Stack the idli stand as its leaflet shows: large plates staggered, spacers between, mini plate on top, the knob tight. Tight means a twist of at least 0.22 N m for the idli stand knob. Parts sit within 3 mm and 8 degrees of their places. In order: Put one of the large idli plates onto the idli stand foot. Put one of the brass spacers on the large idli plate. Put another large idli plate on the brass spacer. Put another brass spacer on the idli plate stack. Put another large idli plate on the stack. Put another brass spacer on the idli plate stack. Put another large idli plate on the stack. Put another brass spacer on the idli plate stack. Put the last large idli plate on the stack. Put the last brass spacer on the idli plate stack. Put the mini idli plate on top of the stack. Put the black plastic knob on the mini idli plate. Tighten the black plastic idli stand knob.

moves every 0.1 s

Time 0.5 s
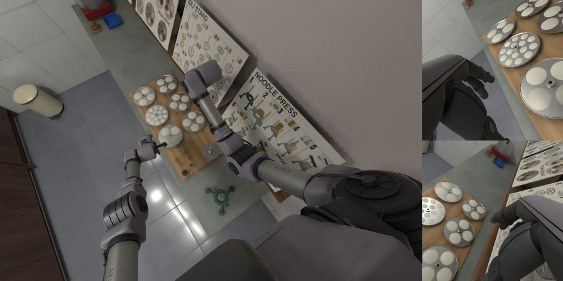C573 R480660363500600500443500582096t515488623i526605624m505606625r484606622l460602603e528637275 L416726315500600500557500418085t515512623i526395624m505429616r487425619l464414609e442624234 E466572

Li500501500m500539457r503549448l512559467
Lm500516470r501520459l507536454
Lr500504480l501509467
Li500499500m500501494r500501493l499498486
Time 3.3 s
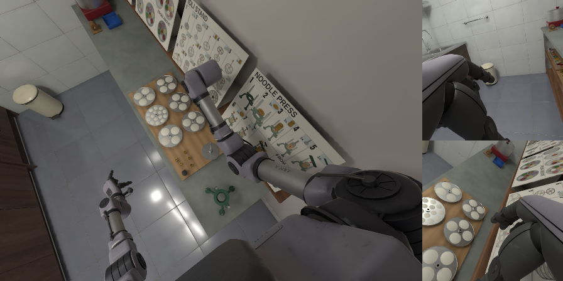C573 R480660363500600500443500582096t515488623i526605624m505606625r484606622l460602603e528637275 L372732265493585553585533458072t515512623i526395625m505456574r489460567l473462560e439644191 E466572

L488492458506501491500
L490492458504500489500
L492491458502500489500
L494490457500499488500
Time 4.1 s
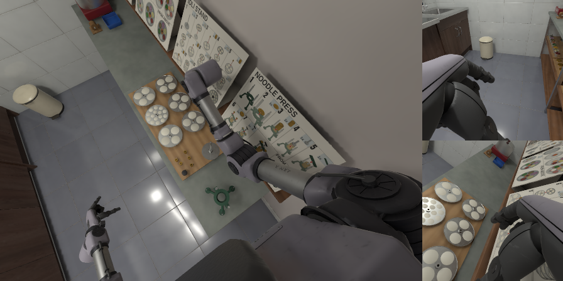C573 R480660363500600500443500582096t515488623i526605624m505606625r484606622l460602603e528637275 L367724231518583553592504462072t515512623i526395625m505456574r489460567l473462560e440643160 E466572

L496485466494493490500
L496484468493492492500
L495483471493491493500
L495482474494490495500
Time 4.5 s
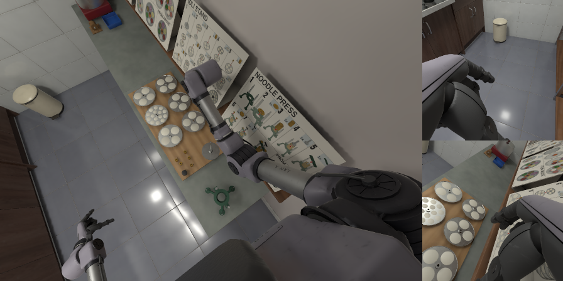C573 R480660363500600500443500582096t515488623i526605624m505606625r484606622l460602603e528637275 L365717218522586547596490474072t515512623i526395625m505456574r489460567l473462560e440639147 E466572

L495481476494489496500
L496481479495489497500
L496480481496489498500
L496480484497489500500
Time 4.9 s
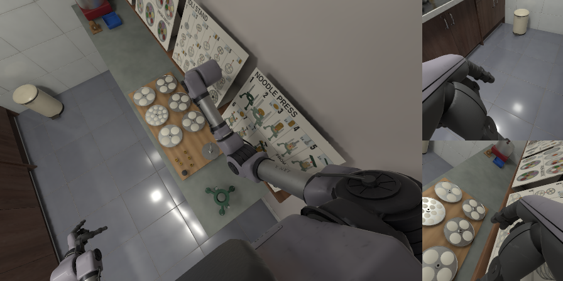C573 R480660363500600500443500582096t515488623i526605624m505606625r484606622l460602603e528637275 L363709209517588544598486489072t515512623i526395625m505456574r489460567l473462560e439634137 E466572

L497480487497490501500
L497481490498490502500
L497482492499491502500
L498483494500492502500
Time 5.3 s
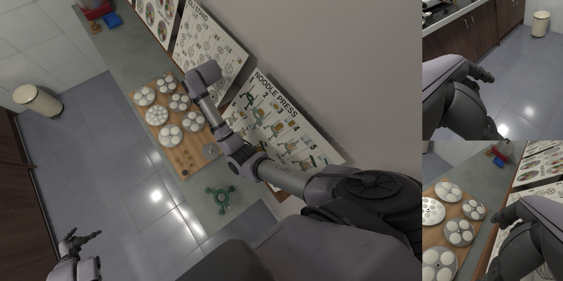C573 R480660363500600500443500582096t515488623i526605624m505606625r484606622l460602603e528637275 L362701205509590543599488503072t515512623i526395625m505456574r489460567l473462560e439629131 E466572

L499484495501493502500
L500486497501494502500
L500488498501495502500
L500490499501496502500
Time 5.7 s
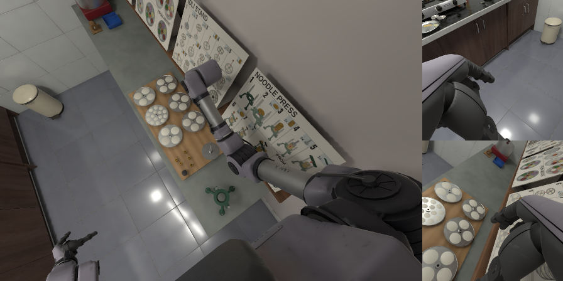C573 R480660363500600500443500582096t515488623i526605624m505606625r484606622l460602603e528637275 L362695203503589545599491511072t515512623i526395625m505456574r489460567l473462560e438626127 E466572

L500492498501497502500
L500494499500498502500
L500497500500499501500
hold
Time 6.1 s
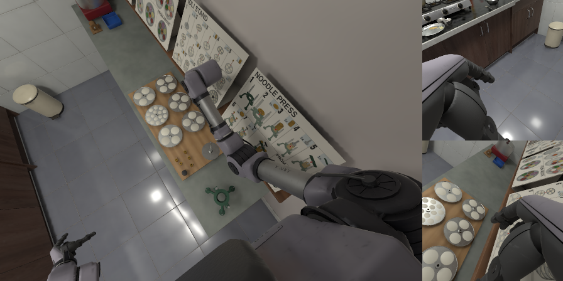C573 R480660363500600500443500582096t515488623i526605624m505606625r484606622l460602603e528637275 L361693203500589545599493514072t515512623i526395625m505456574r489460567l473462560e438624125 E466572

L500500500
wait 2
B501502500
B504507500
B509515500
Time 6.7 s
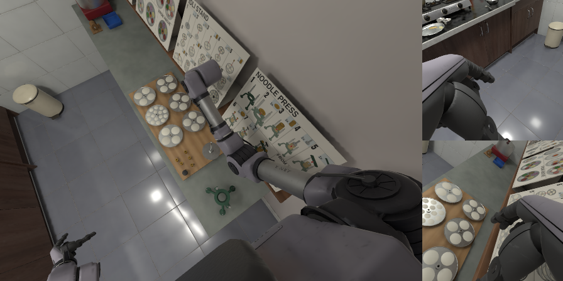C573 R479660363500600500443500582096t515488623i526605624m505606625r484606622l460602603e528637275 L361693203500589545599493514072t515512623i526395625m505456574r489460567l473462560e438624125 E466572

B513524500
B518533500
B522540500
B526546500
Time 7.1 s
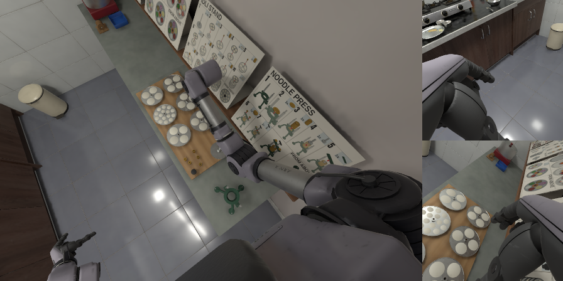C572 R476658362500600500444500583096t515488623i526605624m505606625r484606622l460602603e526635274 L357692204500589545599493513072t515512623i526395625m505456574r489460567l473462560e435623125 E466572

B529551500
B531556500
B534560500
B536564500
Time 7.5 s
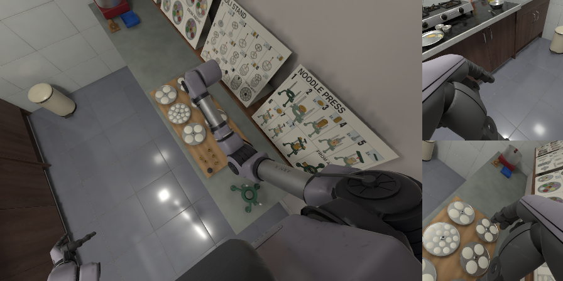C572 R479658369500600500444500583096t515488623i526605624m505606625r484606622l460602603e530635281 L359691210500589545599493513072t515512623i526395625m505456574r489460567l473462560e439623132 E466572

B536564500
L500500500 B536564500
B535563500
B534561500
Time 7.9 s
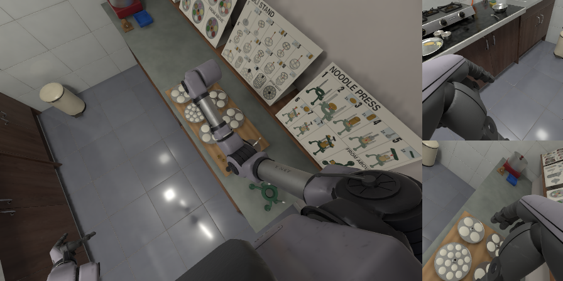C572 R475657367500600500444500583096t515488623i526605624m505606625r484606622l460602603e525634279 L354691209500589546599493513072t515512623i526395625m505456574r489460567l473462560e433622130 E466572

B533560500
B531555500
B528550500
B524543500
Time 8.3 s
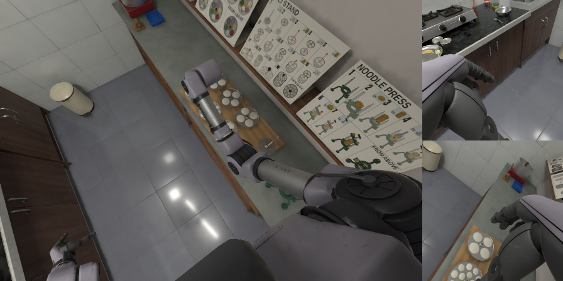C572 R478660365500600500444500583096t515488623i526605624m505606625r484606622l460602603e528637278 L358693207500589546599493513072t515512623i526395625m505456574r489460567l473462560e436624129 E466572

B520537500
B516529500
B512521500
B507512500
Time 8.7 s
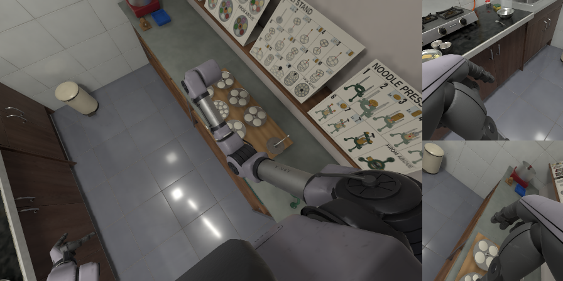C571 R481660367500600500444500583096t515488623i526605624m505606625r484606622l460602603e529637279 L361694208500589545599493513072t515512623i526395625m505456574r489460567l473462560e438625130 E466572

hold
B500501497
B499500491
B499502483
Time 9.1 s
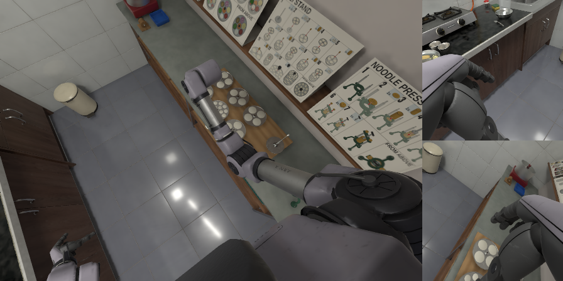C571 R483660367500600500444500583096t515488623i526605624m505606625r484606622l460602603e529637279 L362694209500589545599493513072t515512623i526395625m505456574r489460567l473462560e438625130 E466572

B499503476
B499504471
B499504465
B498505459
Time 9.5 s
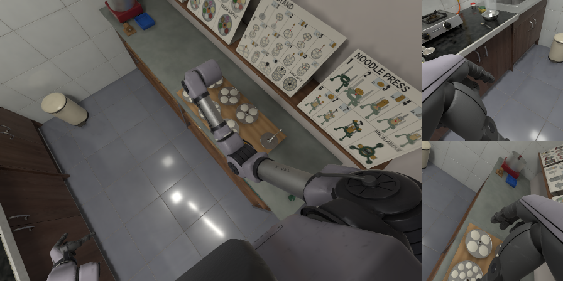C572 R481660362500600500446500584096t515488623i526605624m505606625r484606622l460602603e525637273 L358693207501589545599493511072t515512623i526395625m505456574r489460567l473462560e433625125 E466572

B498506452
B497507448
B497507443
B497508437
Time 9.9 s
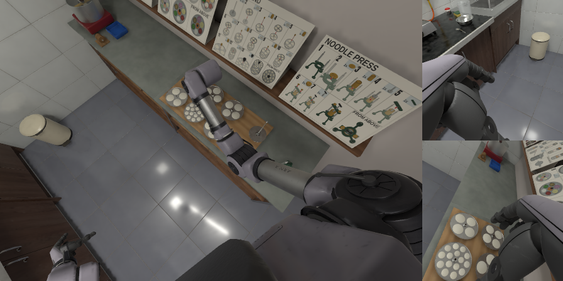C572 R486661367500600500446500584096t515488623i526605624m505606625r484606622l460602603e530638278 L362694211501589545599493511072t515512623i526395625m505456574r489460567l473462560e437625129 E466572

B498508433
B497509427
B497509423
B497509422
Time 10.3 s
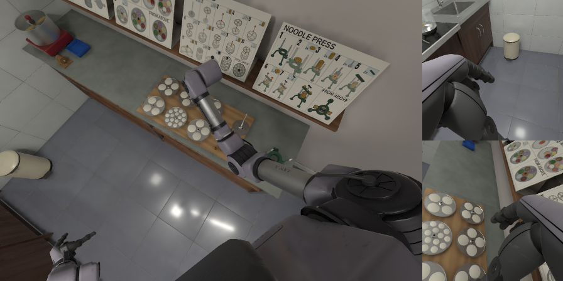C572 R487659367500600500447500585096t515488623i526605624m505606625r484606622l460602603e529636278 L361693214502589545599493509072t515512623i526395625m505456574r489460567l473462560e436624130 E466572

B497509420
B496510416
B496511414
B496511410
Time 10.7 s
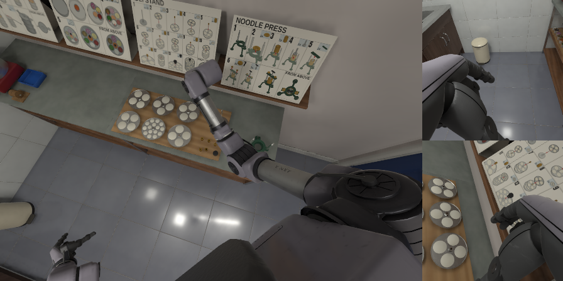C572 R483659365500600500447500585096t515488623i526605624m505606625r484606622l460602603e526636276 L358692211501589545599493510072t515512623i526395625m505456574r489460567l473462560e434623128 E466572

B497511411
B497511408
B497511409
B496511410
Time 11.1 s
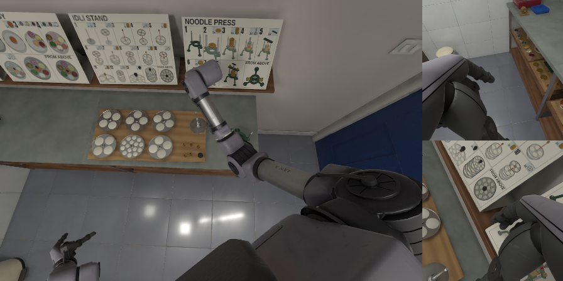C572 R484661365500600500447500585096t515488623i526605624m505606625r484606622l460602603e527638276 L359695210501589545599493510072t515512623i526395625m505456574r489460567l473462560e435626127 E466572

B496511410
B496511409
B497510413
B497510413
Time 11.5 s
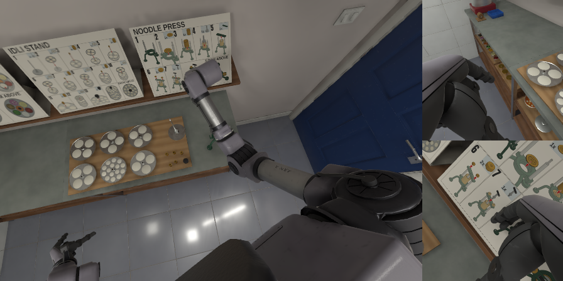C571 R481660368500600500444500583096t515488623i526605624m505606625r484606622l460602603e529637280 L361693210500589545599493513072t515512623i526395625m505456574r489460567l473462560e437624132 E466572

B497510417
B496510421
B496509423
B497509427
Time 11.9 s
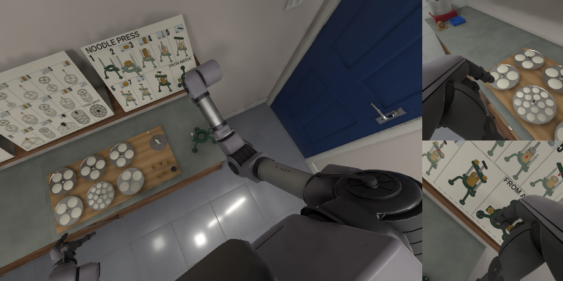C572 R486660364500600500447500585096t515488623i526605624m505606625r484606622l460602603e528637275 L360694211502589545599493509072t515512623i526395625m505456574r489460567l473462560e435625127 E466572

B497508430
B497508435
B497507439
B498507445
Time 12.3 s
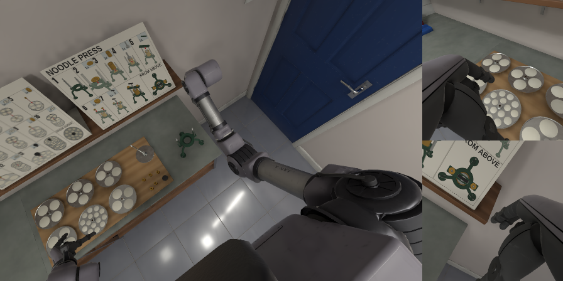C572 R482657367500600500445500584096t515488623i526605624m505606625r484606622l460602603e527634278 L360691210501589545599493511072t515512623i526395625m505456574r489460567l473462560e436622129 E466572

B498506450
B498505456
B498504462
B499504467
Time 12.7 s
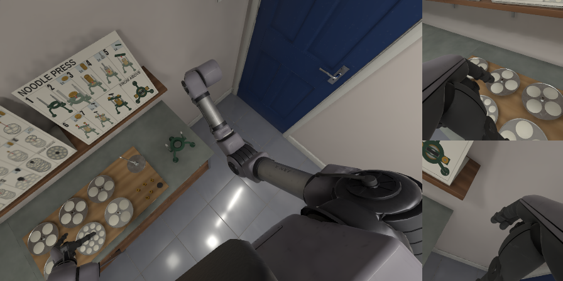C572 R479662364500600500445500584096t515488623i526605624m505606625r484606622l460602603e524639276 L357695208501589545599493511072t515512623i526395625m505456574r489460567l473462560e432626127 E466572

B499504474
B499503480
B499501486
B500500493
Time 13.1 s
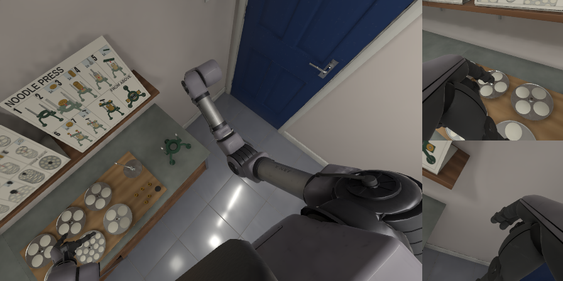C572 R481661361500600500443500582096t515488623i526605624m505606625r484606622l460602603e529638273 L363694202500589545599493514072t515512623i526395625m505456574r489460567l473462560e439625123 E466572

hold
hold
hold
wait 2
E507514
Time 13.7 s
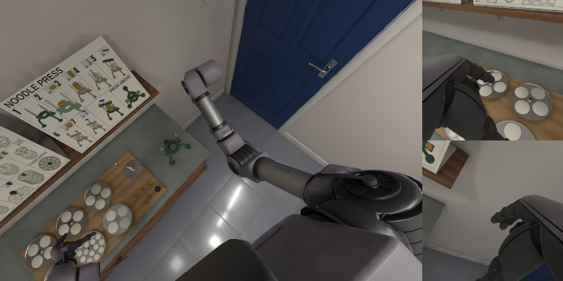C572 R481661361500600500443500582096t515488623i526605624m505606625r484606622l460602603e529638273 L363694201500589545599493514072t515512623i526395625m505456574r489460567l473462560e439625123 E466572

E526510
E555504
E588496
E618487
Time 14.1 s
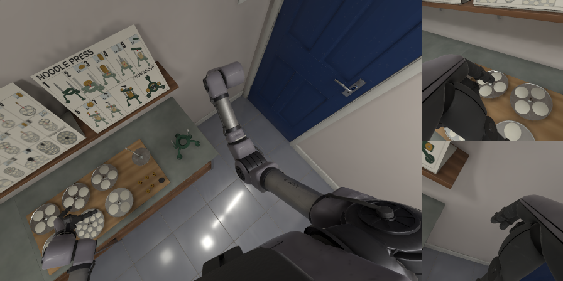C572 R504661362500600500458500591096t515488623i526605624m505606625r484606622l460602603e536638268 L359694226508589545600493496072t515512623i526395625m505456574r489460567l473462560e421625136 E476572

E642478
E659471
E667468
E667467
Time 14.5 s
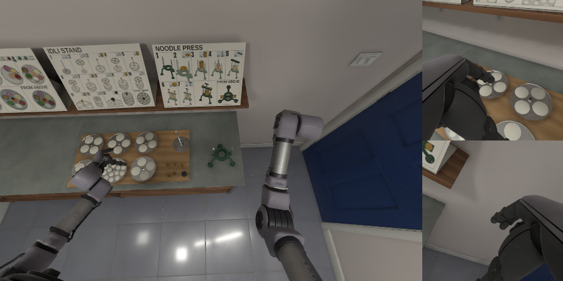C566 R579663338500600500520500598096t515488623i526605624m505606625r484606622l460602603e549640242 L382696313533589532578493438072t515512623i526395625m505456574r489460567l473462560e378627204 E516565

E657469
E641472
E615477
E582483
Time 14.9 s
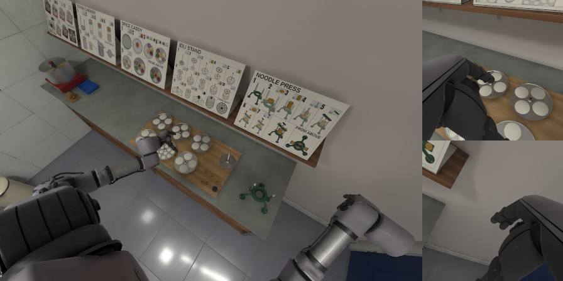C559 R626664272500600500574500568096t515488623i526605624m505606625r484606622l460602603e546641212 L452697367545589507527493404072t515512623i526395625m505456574r489460567l473462560e385628280 E547559

E549490
hold
hold
hold
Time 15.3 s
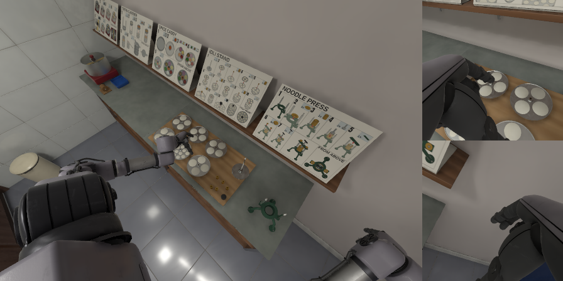C557 R627663252500600500583500555096t515488623i526605624m505606625r484606622l460602603e539640206 L470696374545589500512493401072t515512623i526395625m505456574r489460567l473462560e391628299 E556557

hold
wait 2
R500496493499501500500 Lt500498501i500502501
R499491485499502499500 Lt500495501i499505501
R498482471498503498500 Lt500492501i499508501
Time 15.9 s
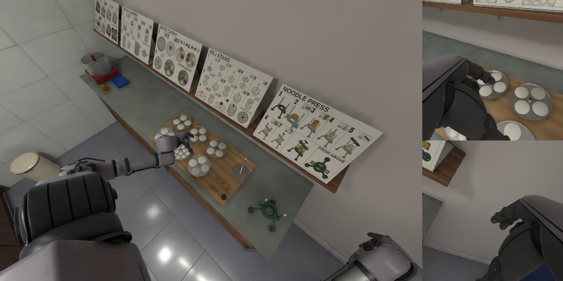C557 R627661248501600499584500554096t515488623i526605624m505606625r484606622l460602603e539641204 L471696374545589499512493401067t515509624i525399626m505456574r489460567l473462560e391628299 E556557

R496476461497504498500 Lt500490501i499510500
R492471455496504498500 Lt500489501i499510500
R488470454496504498500 Li499510495
R485471455496504497500 Li499510491
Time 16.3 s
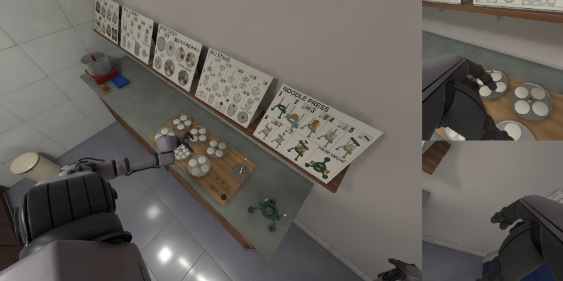C557 R624649230504600494587499549096t515488623i526605624m505606625r484606622l460602603e539644196 L471696374545589499512493401046t515497626i524414623m505456574r489460567l473462560e391628299 E556557

R484473459496504498500 Lt500498496i500509487
R486479468496503499500 Lt500494492i500509489
R490487480497502499500 Lt500492488i499509494
R495494490 Lt500491486i500504497
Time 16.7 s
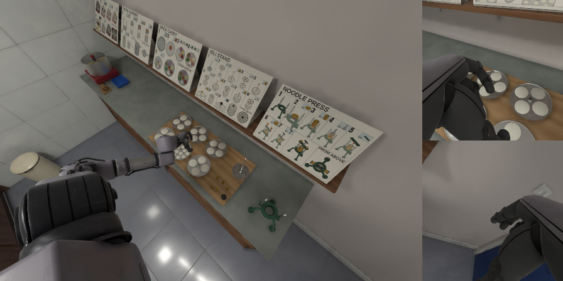C557 R619641218507599490589498545096t515488623i526605624m505606625r484606622l460602603e539646189 L471696374545589499512493401032t515489615i523426610m505456574r489460567l473462560e391628299 E556557

Lt500491491i500503499
R500499500 Lt500499500i500503499
Lt500494502i499509497m500500498r500500498l500500498
R500500500 Lt500499498i500501500m500501500r500500499l500500499
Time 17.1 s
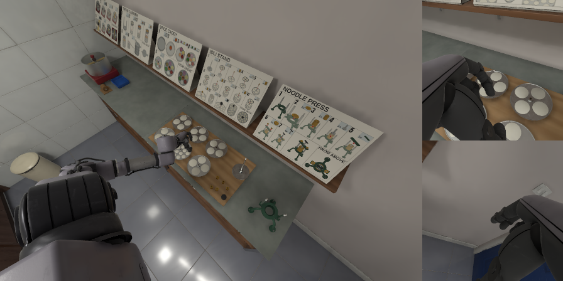C557 R618641218507599490589499545096t515488623i526605624m505606625r484606622l460602603e539646188 L471696374545589499512493401025t515483612i523431608m505456574r489460566l473462559e391628299 E556557

R501503500 L500502500
R500507500e501506500 L500507500t500501498i500496502m500500501r500500501l500500501e500507500
R500512500e501513500 L500512500t500497500e500512501
R500516500e501518501 L500517500t500497500e499517501
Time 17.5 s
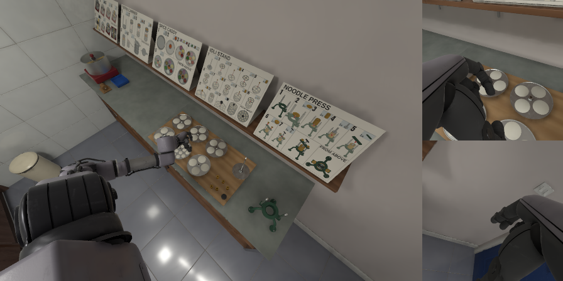C556 R620641223507599490589499546096t515488623i526605624m505606625r484606622l460602603e541645193 L471696378545589500513493401022t516480609i523429610m505457574r489460566l473462559e392627302 E556557

R500520500e500520500 L500520500e500520500
R500525500e498523499 L500525500e502524498
R500527500e497524498 L500527500e503526497
R500526500e498523499 L500526500e502525498
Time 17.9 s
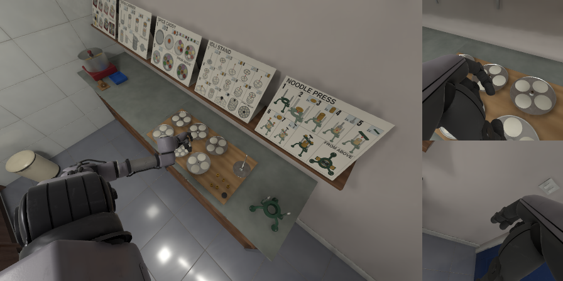C558 R618646211507599489590499544096t515488623i526605624m505606625r484606622l460602603e537650182 L471701368545589499511493401021t516479608i523429610m505457574r489460566l473462559e392632293 E556557

R500523500e500522500 L500523500e500523499
R500522500e500522500 L500521500e499522500
R500521500e500522500 L500521500e500521500
R500521500e501521500 L500521500e499521500
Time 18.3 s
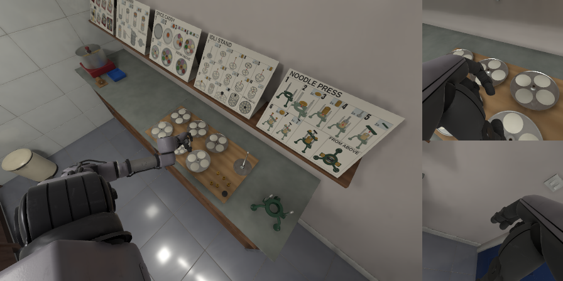C557 R616643216507599490589499545096t515488623i526605624m505606625r484606622l460602603e535645186 L468698372545589499511493401021t516479608i523429610m505457574r489460566l473462560e389628297 E556557

R500522500e500522500 L500522500e500522500
R500521500e501521500 L500521500e499521501
R500522500e500522500 L500522500e500522500
R500521500e501521500 L500521500e500521500
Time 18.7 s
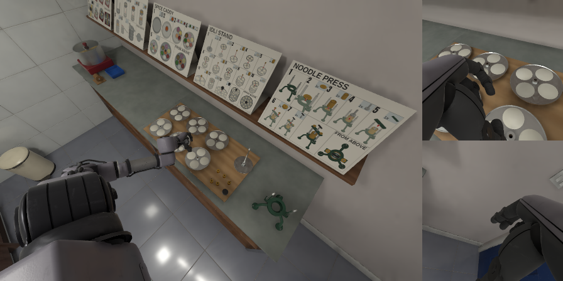C557 R619645215507599490589499545096t515488623i526605624m505606625r484606622l460602603e538648185 L471700372545589499512493401021t516479608i523429610m505457574r489460566l473462560e392630296 E556557

R500522500e500522500 L500522500e500522499
R500521500e500522500 L500522500e500522500
R500522500e500522500 L500522500e500522500
R500522500e500522500 L500522500e500522500
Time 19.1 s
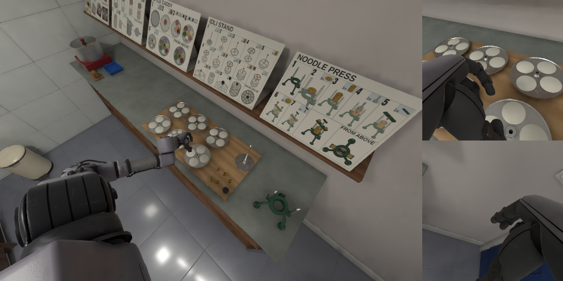C557 R618645215507599489590499545096t515488623i526605624m505606625r484606622l460602603e537647185 L471700372545589499511493401021t516479608i523429610m505457574r489460566l473462560e392630297 E556557

R499522500e500522500 L500522500e500522500
R499522500e500522500 L500522500e500522500
R500522500e501522500 L500521500e499521500
R500521500e501521500 L500521500e499521500
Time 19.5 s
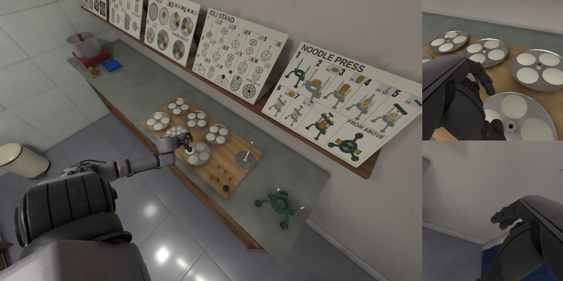C557 R617644218507599490589499545096t515488623i526605624m505606625r484606622l460602603e537647188 L469699374545589499512493401021t516479608i523429610m505457574r489460566l473462560e391629298 E556557

R500521500e501521500 L500521500e500521500
R500521500e501521500 L500522500e500522500
R500522500e501522500 L500521500e500522500
R500520500e501521500 L500520500e499520501
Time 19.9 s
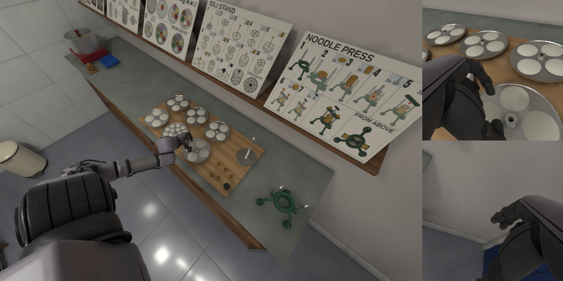C557 R616642221507599490589499545096t515488623i526605624m505606625r484606622l460602603e536645190 L468697376545589500512493401021t516479608i523429610m505457574r489460566l473462560e390627300 E556557

R500518500e503520501 L500517500e498518502
R500513500e504518502 L500514500e496514504
R500508500e503511501 L500509500e497509503
hold
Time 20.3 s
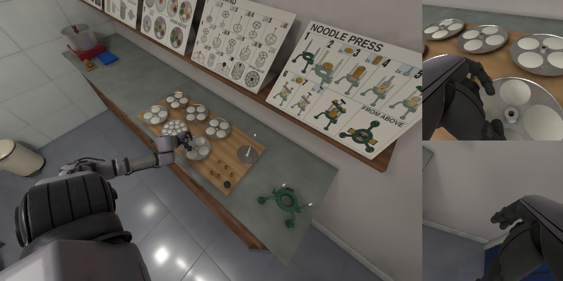C557 R619641216507599490589499545096t515488623i526605624m505606625r484606622l460602603e540646187 L472696372545589499512493401021t516479608i523429610m505457574r489460566l473462560e392627298 E556557

hold
hold
hold
hold
L505505500
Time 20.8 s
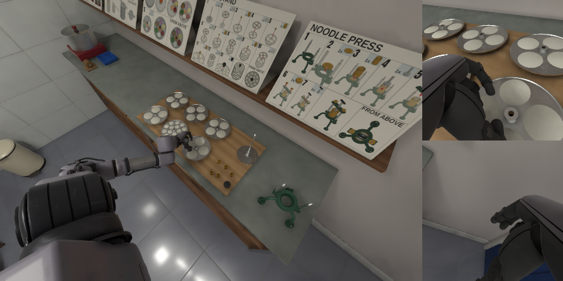C557 R619641216507599490589499545096t515488623i526605624m505606625r484606622l460602603e540646187 L472696372545589499512493401021t516479608i523429610m505457574r489460566l473462560e392628298 E556557

L510509501
L514515501500501500500
R501500500 L515518501t500499500i500502500
L510517500i500502499
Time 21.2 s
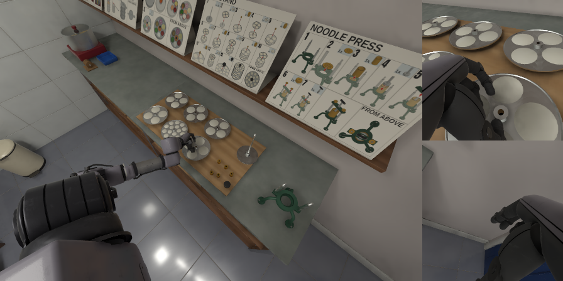C557 R619641216507599489589499545096t515488623i526605624m505606625r484606622l460602603e540646187 L476702373546589499511493401021t516479608i523429610m505457574r489460566l473462560e399635294 E556557

L505514499t500496499i500504498m500500498r500500498l500500499
L500510500t500499500i500501500m500500499r500499500l500501500
L499507500t500498500i500502500r500500499l500500499
L500504500t500501500i500498501m500500501r500500501l500500501
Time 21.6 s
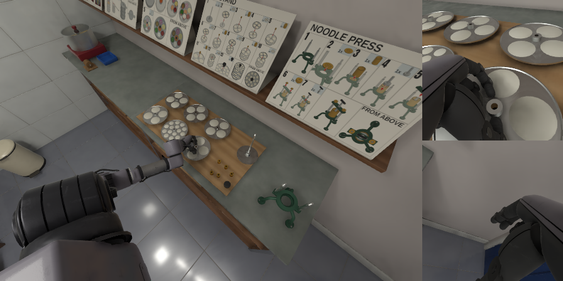C557 R620641216507599490589499545096t515488623i526605624m505606625r484606622l460602603e540646187 L478706372545589499511493401017t516476608i523432609m505457573r489460565l473463559e403639292 E556557

L500502500
hold
Lt499500501i500500501
Lt500496501i500504501
hold
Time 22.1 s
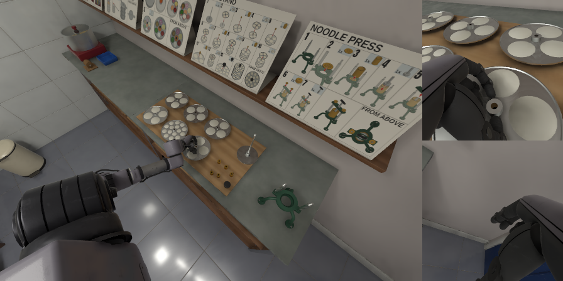C557 R620641216507599490589499545096t515488623i526605624m505606625r484606622l460602603e540646187 L478706373546589499511493401014t516475608i523434609m505457574r489460566l473462560e403639292 E556557

Li499504500
Lt499497500i499505500
hold
Li500499500
